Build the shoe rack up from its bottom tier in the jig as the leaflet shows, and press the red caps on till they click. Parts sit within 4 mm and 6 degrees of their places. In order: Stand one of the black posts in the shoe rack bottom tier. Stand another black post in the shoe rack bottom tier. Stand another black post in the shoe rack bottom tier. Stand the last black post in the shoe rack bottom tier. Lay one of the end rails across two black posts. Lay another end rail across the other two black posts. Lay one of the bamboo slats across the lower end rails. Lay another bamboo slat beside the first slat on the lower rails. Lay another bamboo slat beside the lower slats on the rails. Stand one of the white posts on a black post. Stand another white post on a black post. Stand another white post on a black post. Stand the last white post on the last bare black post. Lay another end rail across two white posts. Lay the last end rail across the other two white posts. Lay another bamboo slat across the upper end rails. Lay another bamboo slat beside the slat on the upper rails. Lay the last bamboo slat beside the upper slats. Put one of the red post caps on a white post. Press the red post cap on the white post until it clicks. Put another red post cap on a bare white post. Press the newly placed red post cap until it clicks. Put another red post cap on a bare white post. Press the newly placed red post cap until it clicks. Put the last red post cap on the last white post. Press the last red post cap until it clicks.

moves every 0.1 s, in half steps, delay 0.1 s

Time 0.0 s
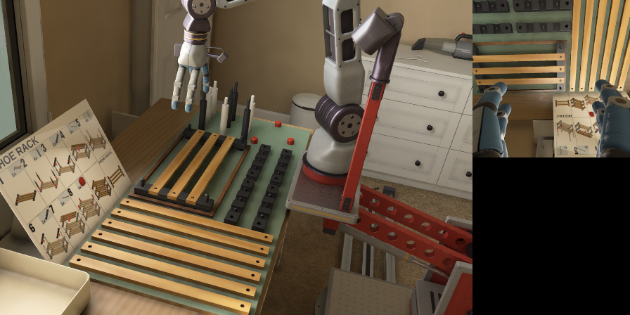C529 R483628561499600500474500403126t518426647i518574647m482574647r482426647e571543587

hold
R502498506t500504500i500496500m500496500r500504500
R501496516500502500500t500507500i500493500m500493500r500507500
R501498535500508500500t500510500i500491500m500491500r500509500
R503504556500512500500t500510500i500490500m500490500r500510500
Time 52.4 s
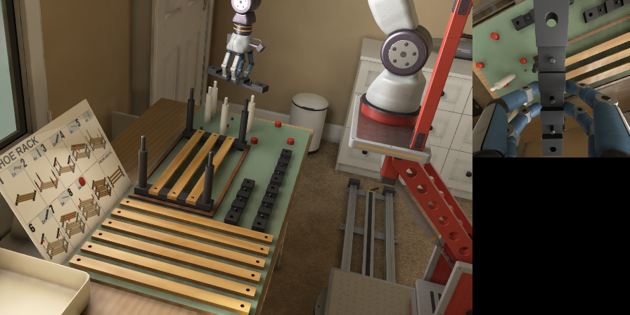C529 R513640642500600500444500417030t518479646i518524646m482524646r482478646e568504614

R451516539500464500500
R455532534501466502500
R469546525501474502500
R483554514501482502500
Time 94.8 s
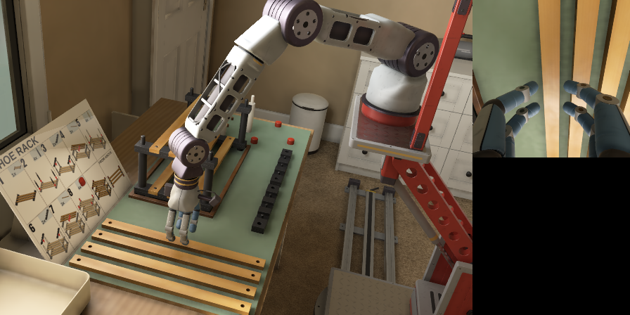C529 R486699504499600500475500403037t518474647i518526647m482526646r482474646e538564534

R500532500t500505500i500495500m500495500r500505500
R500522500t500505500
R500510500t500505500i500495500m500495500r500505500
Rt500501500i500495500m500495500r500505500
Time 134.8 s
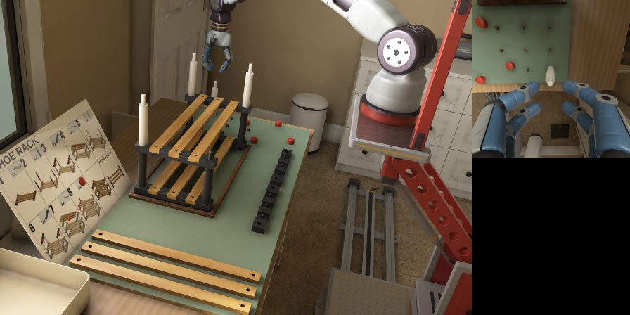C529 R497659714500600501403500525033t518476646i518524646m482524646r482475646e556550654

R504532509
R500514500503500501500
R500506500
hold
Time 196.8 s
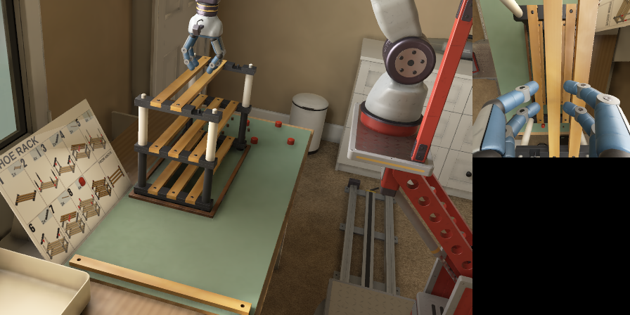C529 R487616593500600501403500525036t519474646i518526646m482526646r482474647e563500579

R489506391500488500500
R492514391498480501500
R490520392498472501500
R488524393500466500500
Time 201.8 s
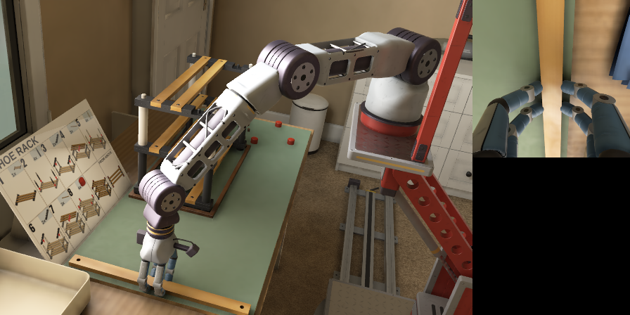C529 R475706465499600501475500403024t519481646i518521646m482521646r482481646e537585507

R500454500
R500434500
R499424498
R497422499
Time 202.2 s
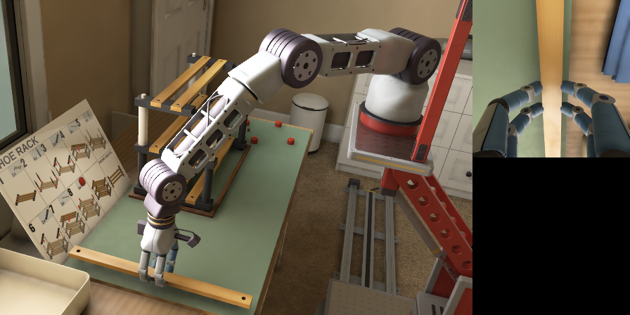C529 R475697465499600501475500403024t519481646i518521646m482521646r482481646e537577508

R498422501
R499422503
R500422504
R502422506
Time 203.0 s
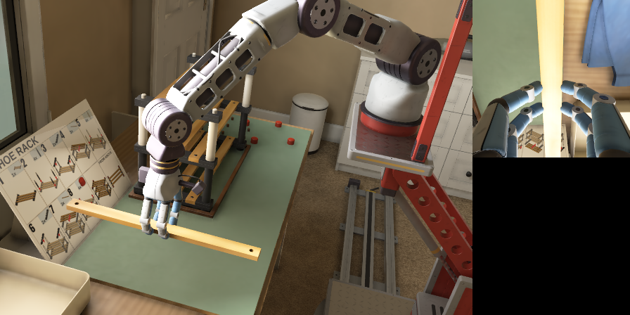C529 R476664468499600501475500403024t519481646i518521646m482521646r482481646e542550512

R509420532500514500500
R509422540500520500500
R513424549499528498500
R515424560501532497500
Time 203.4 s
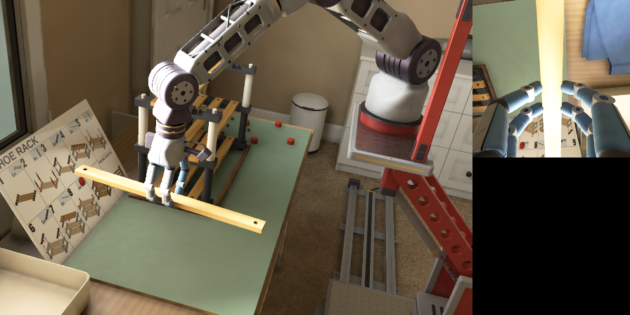C529 R478647475498600500465500406024t519481646i518521646m482521646r482481646e546535518

R518426572502534499500
R520432580502536499500i500474489r500524490
R523440587500538500500
R524450592500536500500
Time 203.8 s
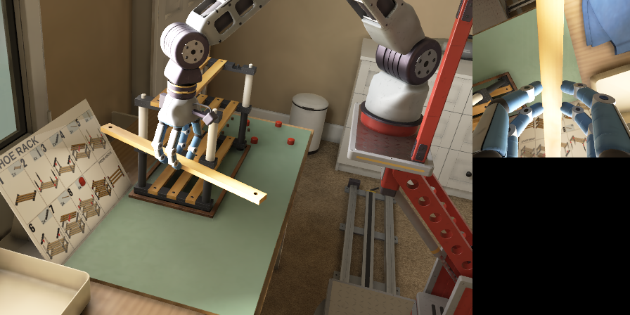C529 R481632490499600501443500418024t519481646i518521646m482521646r482481646e552520528

R524456596502536499500
R522464600502536499500
R523472602502536499500
R524478604501536497500
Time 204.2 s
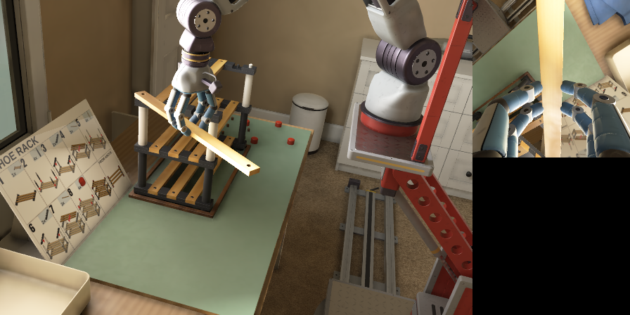C529 R486622510499600501423500437024t519481646i518521646m482521646r482481646e559508541

R522482605499538498500
R521486606500538500500
R521490606502536499500
R518494605502536499500
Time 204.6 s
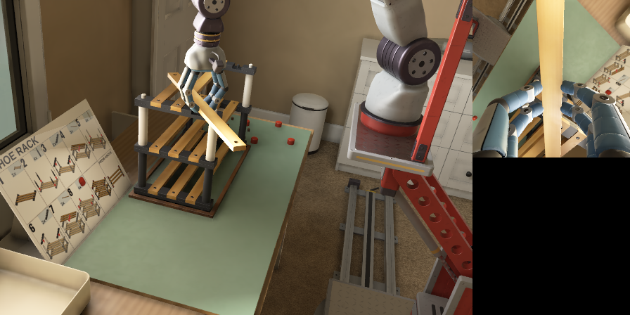C529 R491618533500600500408500460024t519481646i518521646m482521646r482481646e565500553

R518494605502536499500
R519494607502536499500
R517496608503536501500
R516498606503536501500
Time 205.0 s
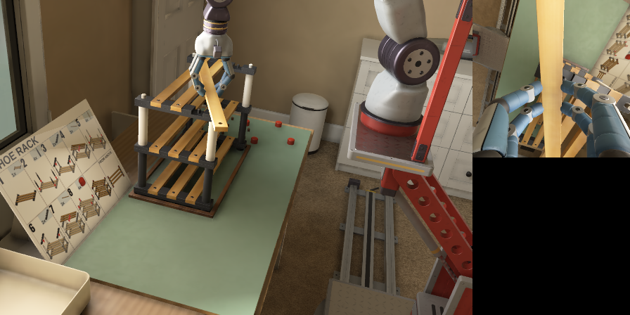C529 R495617556501600500401501486024t519481646i518521646m482521646r482481646e569496563

R515500605500536500500
R516502606500536500500
R513504606502530499500
R515510600502524499500
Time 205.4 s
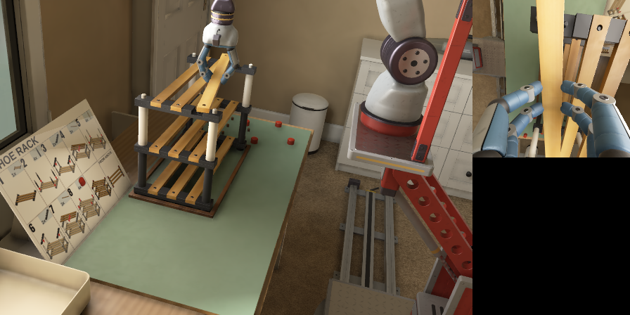C529 R499617579500600500401500513024t519481646i518521646m482521646r482481646e571495573

R511520583502516499500
R509526561500508500500
R503528531
R502524511
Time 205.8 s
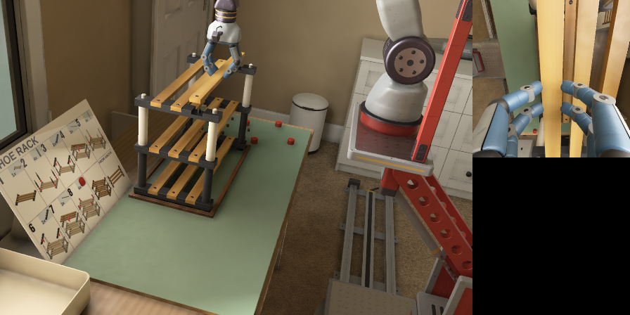C529 R501621597501600500403501526024t519481646i518521646m482521646r482481646e570497581

R500516500503500501500
hold
hold
hold
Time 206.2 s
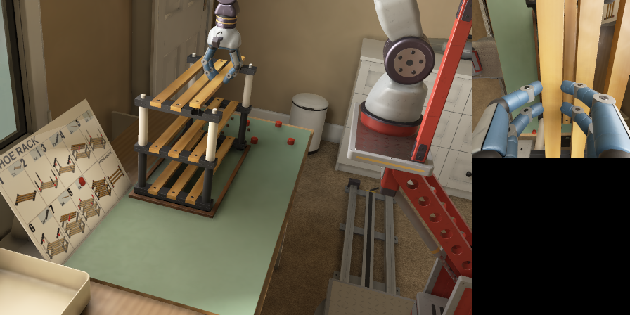C529 R501625598501600501404500526024t519481646i518521646m482521646r482481646e568498582

hold
R503502501500498500500
R506506501498496501500
R504508502
R500508500
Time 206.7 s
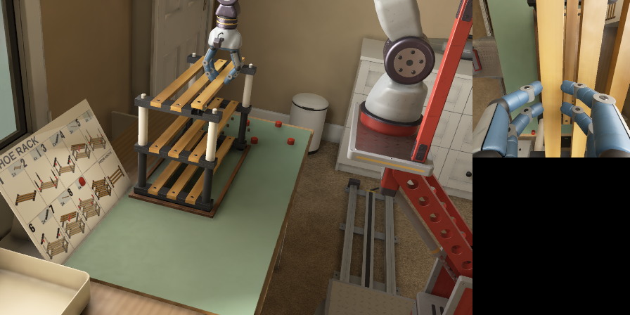C529 R502626598500600501403500525024t519481646i518521646m482521646r482481646e568498582

R500508500
R502508499
R503508501
R502508499
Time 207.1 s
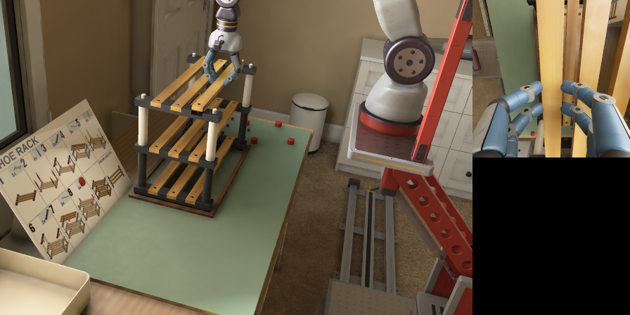C529 R502627598500600500403500525024t519481646i518521646m482521646r482481646e567498582

R500506500
R496506500
R497506502
R500506500
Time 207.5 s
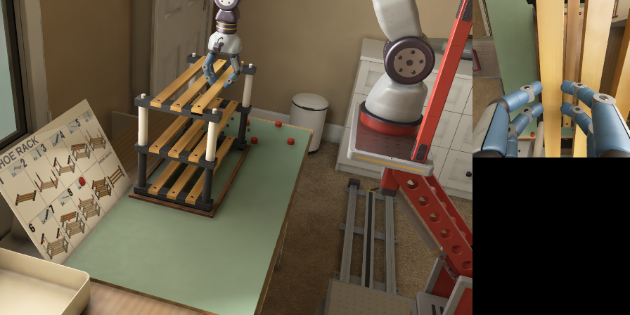C529 R502629598500600500403500525024t519481646i518521646m482521646r482481646e566499583

R502506499
R500508500
R500506500
hold
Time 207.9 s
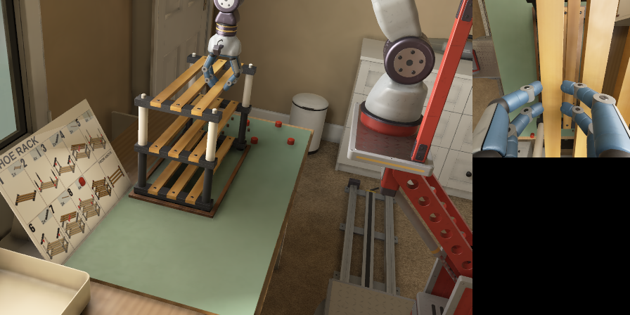C529 R502631598500600500403500525024t519481646i518521646m482521646r482481646e565500583

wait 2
Rt500514495i500478492m500478492r500519493
R500500500t500505498i500491497m500491497r500508498
R500498500t500499500i500500501m500500501r500500501
Ri500501500m500501500r500500499
R500498500r500500499
R500496500t500500499i500501499m500500499r500500499
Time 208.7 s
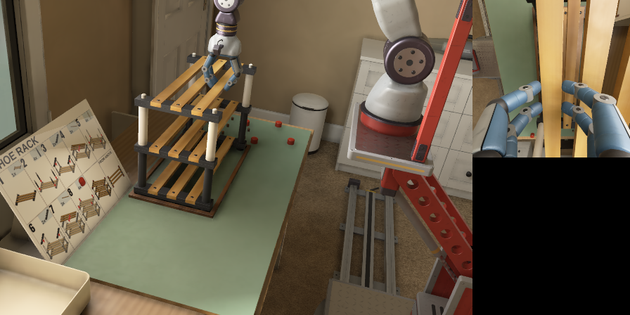C529 R502630598500600500403500525028t519479646i518523647m482523647r482479647e565500583

R500490500t500498500i500502500m500502500r500498500
R500480500t500496500i500504500m500504500r500496500
R501456502500494500500i500503500
R504436507500486500500t500497500i500501500m500501500
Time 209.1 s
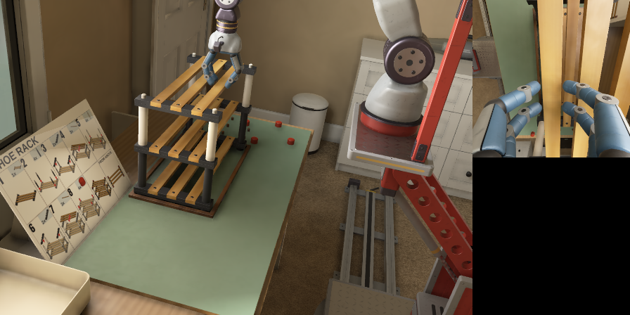C529 R502627598500600500403500524034t519476646i518526646m482525646r482476646e566499583

R514430522500476500500
R523438540500468500500t500500501
R534454552499464498500t500503499i500496499m500496499r500504499
R537472557499462498500t500509498i500488497m500488497r500513497
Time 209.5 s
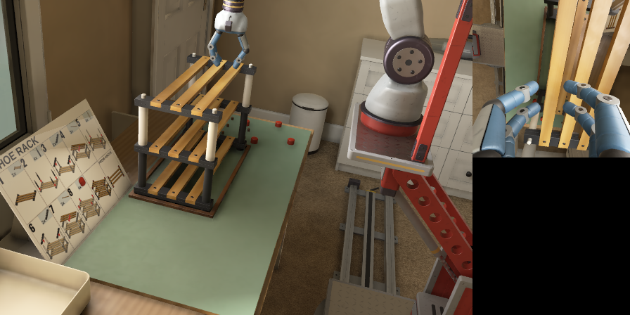C529 R506613604500600500400500505036t519474647i518526646m482526646r482475646e576493582

R540486562500462500500t500501500i500499500m500499500r500501500
R541496564500462500500t500497501i500503501m500504501r500496501
R541502564500464500500i500506502m500506502r500493502
R541504564500464500500i500503501
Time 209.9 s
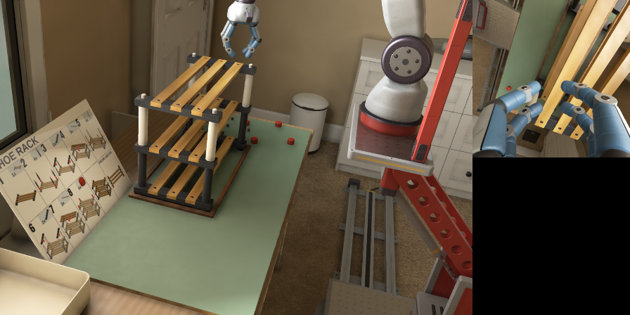C529 R514611618500600500403500477031t519476646i518523646m482523646r482477646e582491587

R543504563502464499500
R541504564502462499500
R541504564500462500500
R544506564500464500500
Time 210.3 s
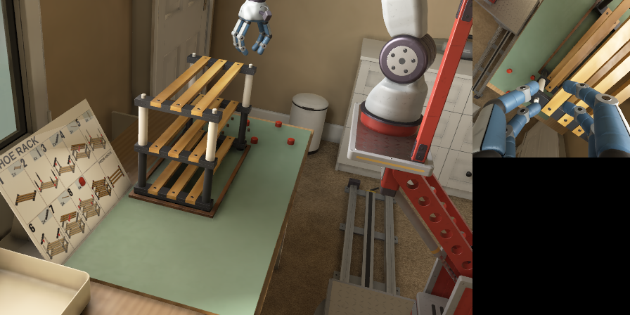C529 R523611632500600500413500451034t519475646i518525646m482525647r482475647e586491592

R543508563500464500500
R541510564502462499500
R540514562503462501500
R539520560501464502500
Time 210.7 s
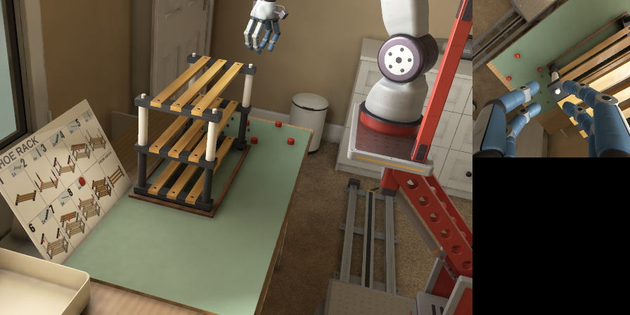C529 R533613645500600500429500429034t519475646i518525646m482525647r482475647e588491598

R540528558500464500500
R536538555502464499500
R527550542502462499500
R518564529500462500500
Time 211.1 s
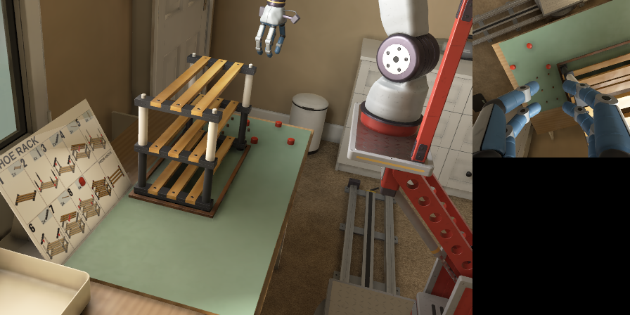C529 R541620658500600500451500413034t519475646i518525646m482525647r482475647e589494605

R510580515500466500500
R505592504500470500500
R502602499502480499500
R502606499
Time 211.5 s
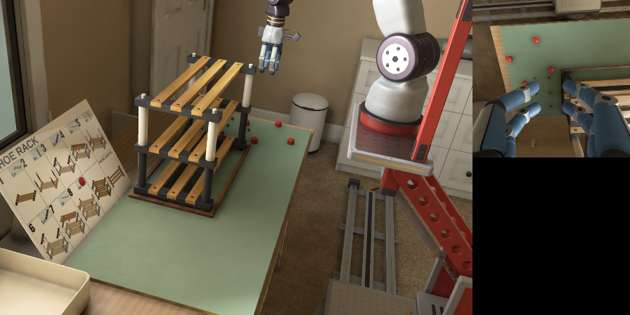C529 R542638660500600500473500404034t519475646i518525646m482525647r482475647e583501615

R499608498501498502500
R500608500
R502606499
R502606499
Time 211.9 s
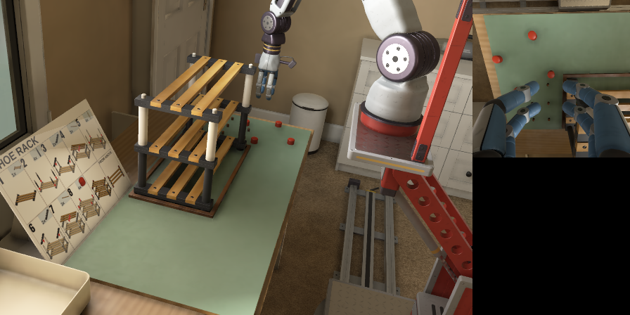C529 R542662660500600500475500403034t519475646i518525646m482525647r482475647e573514626

R500608500
R500606500
R502594499
R502580499
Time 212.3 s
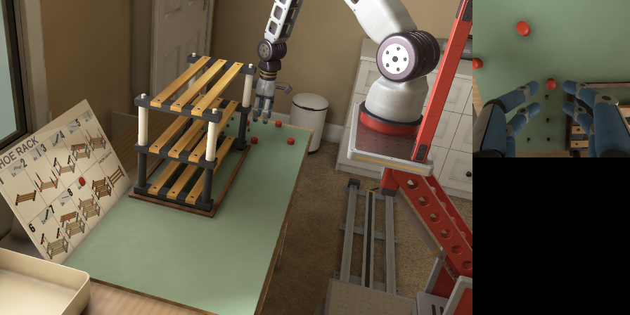C529 R542684660500600500475500403034t519475646i518525646m482525647r482475647e564531636

R502556499
R500534500
R500514500
R500506500
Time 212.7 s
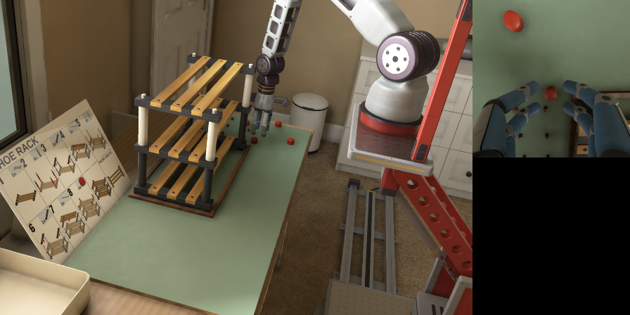C529 R543695660499600500475500403034t519475646i518525646m482525647r482475647e560542641

hold
hold
R501508502
R503518501
R503532501
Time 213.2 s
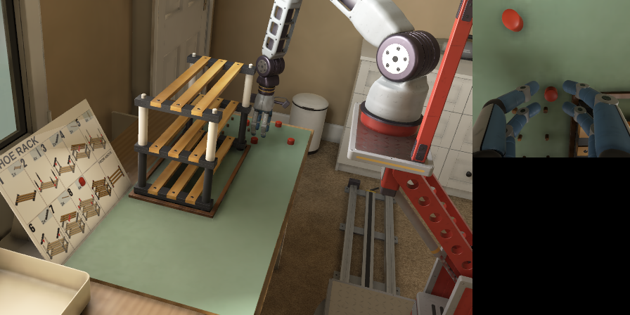C529 R543696660499600501475500403034t519475646i518525646m482525647r482475647e560543641

R502542499t500501500i500499500m500498500r500502500
R500538500t500505500i500495500m500494500r500505500
R500526500t500508500i500492500m500491500r500509500
R500512500t500505500i500495500m500495500r500505500
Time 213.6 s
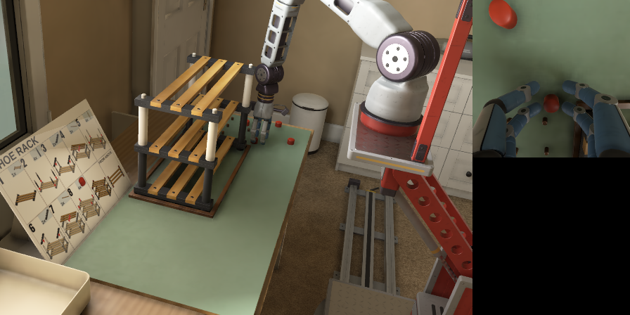C529 R543704660499600500475500403031t519477646i518523646m482523647r482477647e558550644

Rt500505500i500495500r500502500
Rt500502500i500498500
Rt500504499i500494498m500491497r500508497
Rt500508496i500487494m500483493r500517493
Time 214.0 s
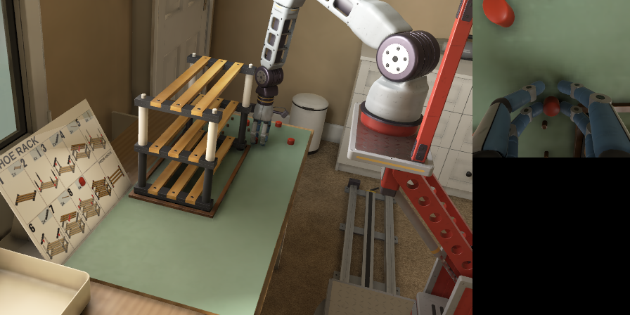C529 R543705660499600500475500403017t519484646i518517646m482520647r482480647e557551644

Rt500514493i500479490m500475489r500525489
Ri500483492m500475489r500526489
Ri500490495
R500498500t500500501i500500501m500484494r500516494
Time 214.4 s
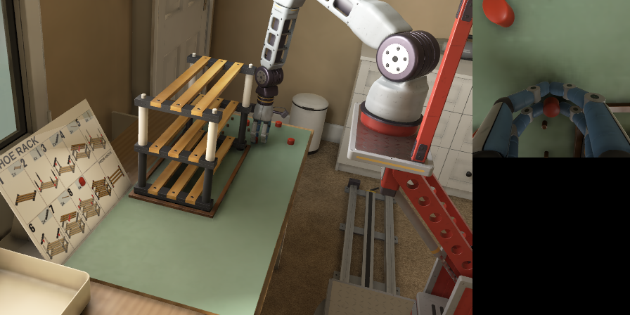C529 R543705660499600500475500403000t519493642i518504641m482518646r482482646e557551644

R500490500t500493503i500510504m500494498r500506499
R500476500t500492503i500510504m500495499r500505499
R500452500t500497500i500505501m500491497r500509497
R500434500t500507497i500491496m500481493r500519493
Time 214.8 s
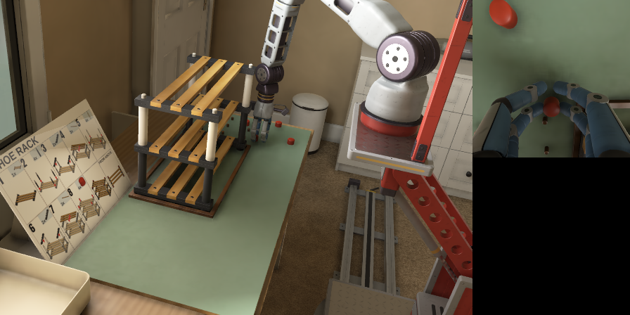C529 R543702660499600501475500403010t519486645i518512644m482519647r482481647e558549643

R500422500t500513494i500482491m500474488r500526488
R498418501499502498500i500485493r500525489
R498416501t500504499i500494498m500479491r500521491
R500416500t500496502i500505503m500489497r500511497
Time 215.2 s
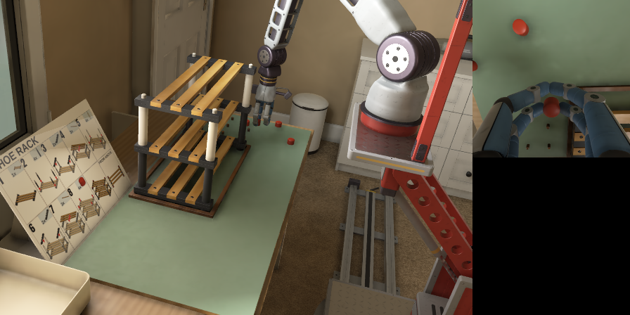C529 R543685660500600501474500403000t519493642i518504641m482518646r482482646e562535638

R500416500t500492503i500511504m500495499r500505499
R500416500
R498418501t500502499i500498499m500486495r500514495
R498416501t500511495i500485493m500477490r500523490
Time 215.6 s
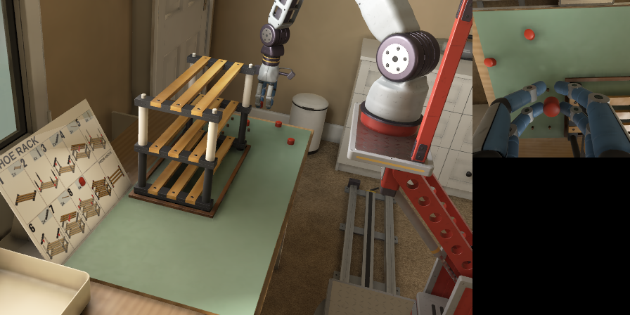C529 R543666660500600500474500403012t519485645i518513644m482519647r482481647e569520631

R500416500t500513495i500482492m500474489r500525489
R499416498500498500500t500508497i500488495m500475489r500525489
R497416499t500499500i500500501m500484494r500516494
R497416499t500492503i500510504m500494499r500506499
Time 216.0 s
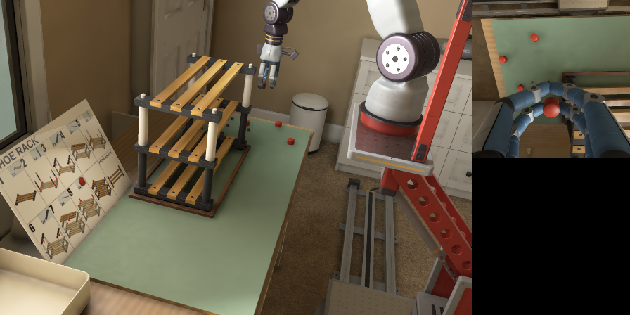C529 R543648660500600501475501403000t519493643i518504641m482517646r482482646e576508622

R496416498t500492503i500511504m500495499r500505499
R490416492t500497501i500505501m500491497r500509497
R478418476t500507497i500491495m500481492r500519492
R465422461t500513494i500482491m500474488r500526488
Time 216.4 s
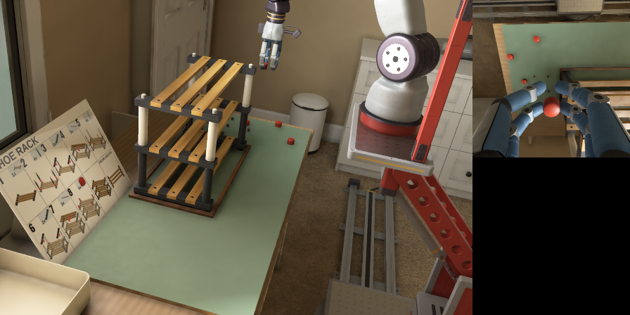C529 R541630659500600501475501403010t519486645i518512644m482518647r482481647e584499613

R454438447500498500500i500485493
R450458442t500506497i500491496
R457486449t500499500i500501501m500484494r500516494
R472506464t500492503i500510504m500494498r500506498
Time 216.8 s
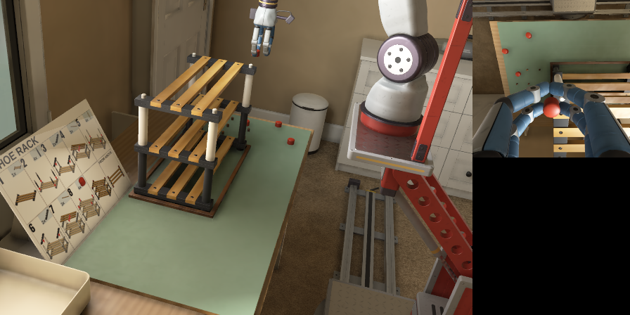C529 R532618647500600501476501403000t519492642i518504641m482518646r482482646e586493602

R485520481i500511505m500495499r500505499
R496524493t500497501i500505502m500491497r500509497
R500516500t500507497i500491496m500481493r500518493
Rt500513494i500482491m500474488r500526488
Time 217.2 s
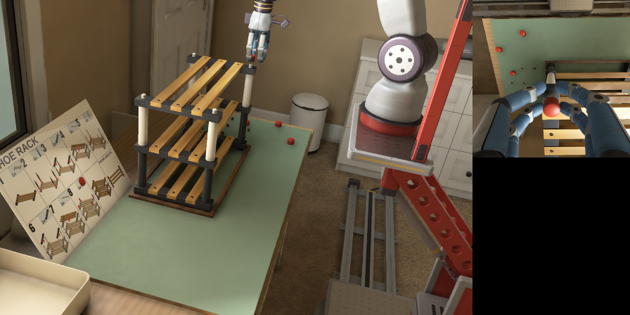C529 R529622644500600501476501403010t519486645i518512644m482518647r482482646e583494601

Rt500511496r500525489
Rt500506498i500491496
Rt500499500i500500501m500484494r500516494
R501502502t500492503i500510504m500494499r500506499
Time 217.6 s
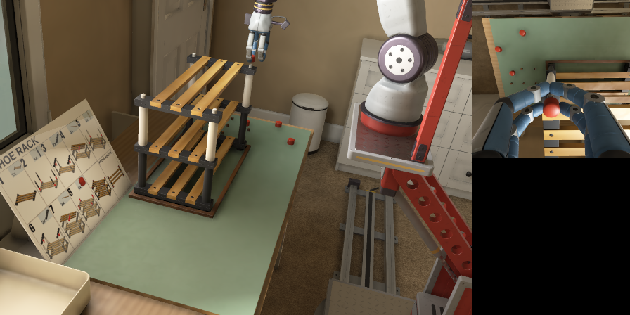C529 R529622644500600501476501403000t519493642i518504641m482517646r482482646e583495601

R503506501t500492503i500511504m500495499r500505499
R506510501498500501500t500496502i500507502m500493498r500507498
R504510500t500506498i500493497m500483494r500517494
R502510499t500513494i500482491m500475488r500526488
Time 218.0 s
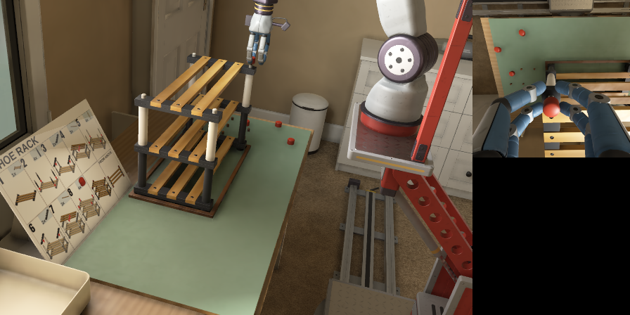C529 R530624644499600500476500403012t519486645i518513645m482518647r482481647e582495602

R500510500m500475488
R500512500i500490496
R500512500t500501500i500498500m500482493r500518493
R500510500t500494503i500508504m500492498r500508498
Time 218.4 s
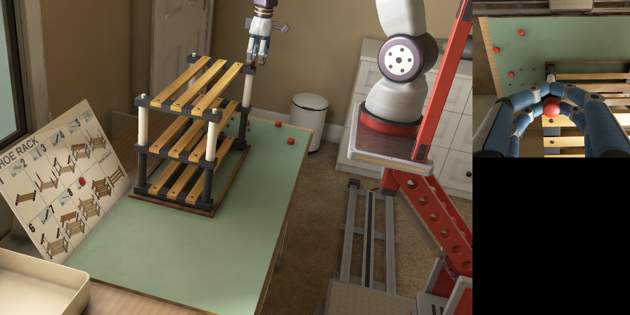C529 R530626644499600500476500403000t519493642i518504641m482517646r482482646e581496603

R500510500t500492503i500511504m500495499r500505499
R500508500t500495502i500507503m500493498r500507498
R500506500t500505498i500494497m500483493r500517493
Rt500513494i500482491m500475488r500525488
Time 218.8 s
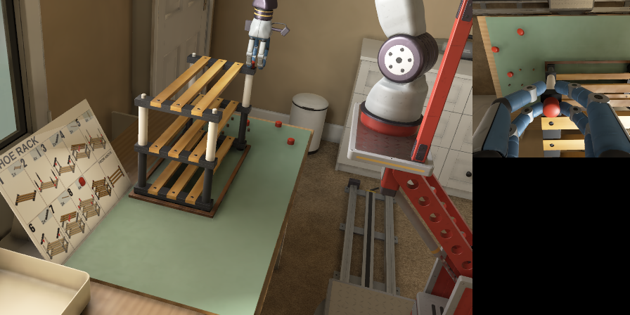C529 R530628644499600500476500403011t519486645i518513645m482518647r482481647e581496603

Rr500525489
Rt500505497i500492496m500477490r500523490
R500502500t500502499i500497499m500481492r500520492
Rt500496502i500504502m500488496r500512496
R500500500t500488503i500514504m500499499r500501499
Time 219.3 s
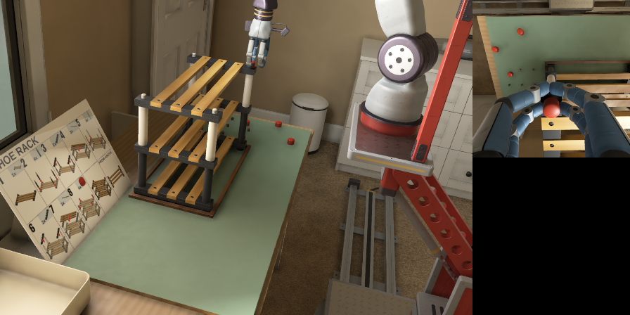C529 R530628644499600500476500403000t519492642i518505641m482517646r482482646e580496604

Rt500486503i500518505m500504500r500496500
R500498500i500514504m500504501
R500496500m500504501r500497501
R500492500t500499501m500502500
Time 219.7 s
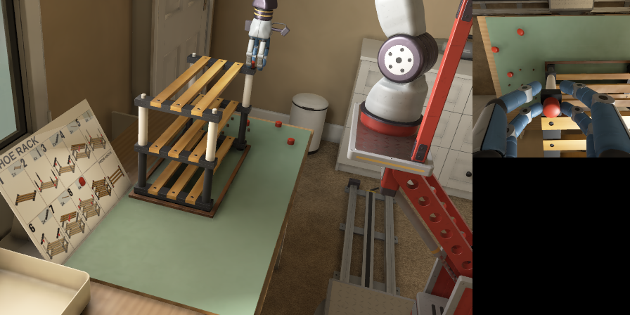C529 R530627644499600500476500403027t519478646i518521646m482521647r482479646e581496603

R500484500501500497500i500501500
R503476501i500499500r500501500
R500472500r500501500
R500476500t499503500i500497500m500497500r500504500
